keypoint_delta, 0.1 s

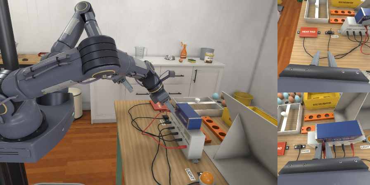R 170 383 781, 62 78 10, 17 0 -99, 11. L -23 367 968, 62 78 6, 9 0 -100, 26. Base. Camera 524, 2 37 93, 100 -6 0

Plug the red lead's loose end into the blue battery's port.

R510500500504498489500498510 L501500500 B500500500
